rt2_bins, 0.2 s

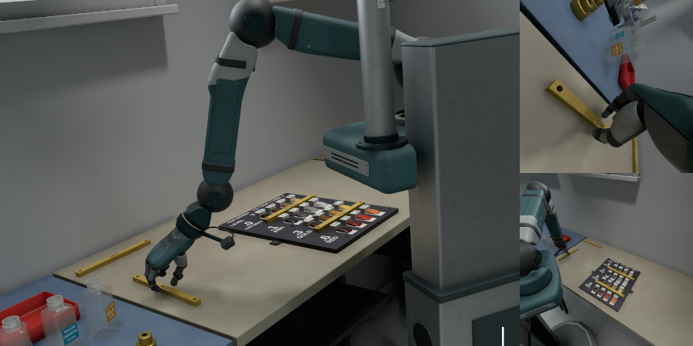R 262 539 22, 42 7 -90, -18 98 0, 14, tips 15 26 124, 16 66 125, 6 44 74. Base. Camera -978 708 582, 92 -31 -26, -34 -93 -11

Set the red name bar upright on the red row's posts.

0 128 128 123 128 128 128 219 128 128 128 128 128 128 128 128 128 128 128 128
